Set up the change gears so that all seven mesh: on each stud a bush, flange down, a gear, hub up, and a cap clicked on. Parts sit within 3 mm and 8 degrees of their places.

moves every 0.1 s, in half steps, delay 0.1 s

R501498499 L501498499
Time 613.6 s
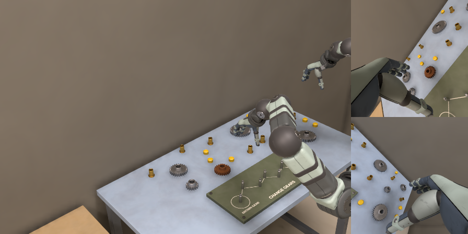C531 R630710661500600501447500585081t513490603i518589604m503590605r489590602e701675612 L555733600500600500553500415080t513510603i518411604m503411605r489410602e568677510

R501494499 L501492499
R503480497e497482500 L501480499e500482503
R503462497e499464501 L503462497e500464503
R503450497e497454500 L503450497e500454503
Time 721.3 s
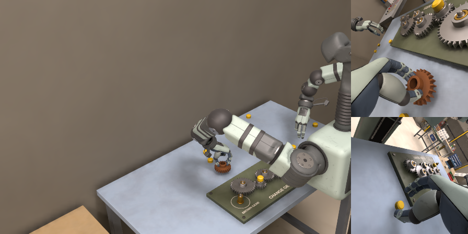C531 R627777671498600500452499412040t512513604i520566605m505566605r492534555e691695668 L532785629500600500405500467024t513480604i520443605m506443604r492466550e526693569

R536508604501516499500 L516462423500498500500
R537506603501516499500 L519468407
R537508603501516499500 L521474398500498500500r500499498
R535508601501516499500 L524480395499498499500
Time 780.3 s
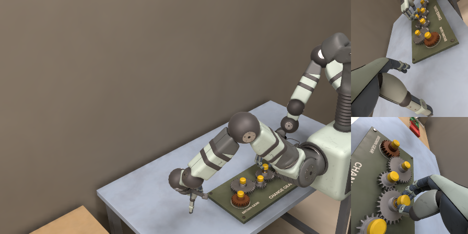C531 R575777612500600500401500484017t513524604i520553605m505554605r491536547e633675648 L501762546501600500464500407080t512510603i520411604m505411605r492466555e539667517

hold
R501504499503500497500
R500508497507500493500
R500510497
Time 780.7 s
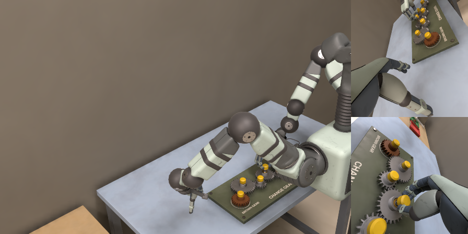C531 R575777612501600500401501484017t512524604i520553605m505554605r491537547e632675647 L501762546501600500464500407080t512510603i520411604m505411605r492466555e539667517

R503512497
hold
L504498501
R503500500
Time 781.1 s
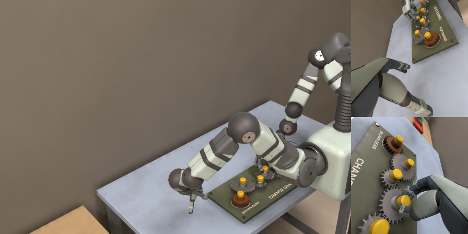C531 R575779612504600503401504484017t512524604i520553605m505554605r491537547e630675645 L501762545501600500464500407080t512510603i520411604m505411605r492466555e539667517

hold
hold
hold
R503508500t503528488i498486495m500486493
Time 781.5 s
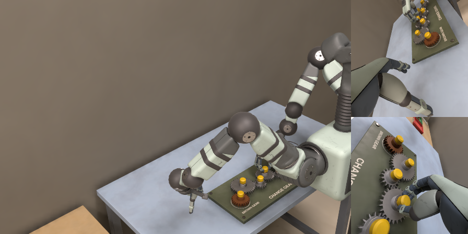C531 R575780612504600503401504484017t512524604i520553605m505554605r491537547e629675645 L501762545501600500464500407080t512510603i520411604m505411605r492466555e539667517

R503516500t503530487i497485494m500485492
R503516500t504532486i497484494m499483492
R504516501
R504516501
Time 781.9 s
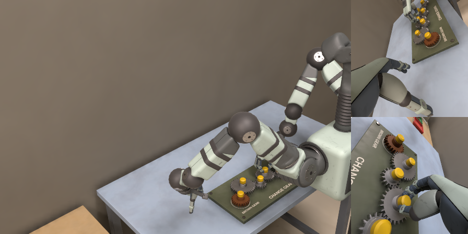C531 R575781612503600503401503484016t512524604i519551605m506553604r491537547e628677646 L501762545501600500464500407080t512510603i520411604m505411605r492466555e539667517

hold
R506508503
R506500503
hold
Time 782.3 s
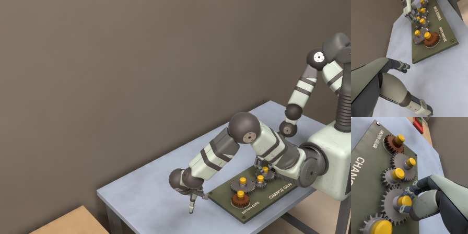C531 R575781612503600502401503484015t512523604i519550604m504552604r491537547e628677646 L501762545501600500464500407080t512510603i520411604m505411605r492466555e539667517

hold
Rt505533484i498487495m500485493
hold
R504500501
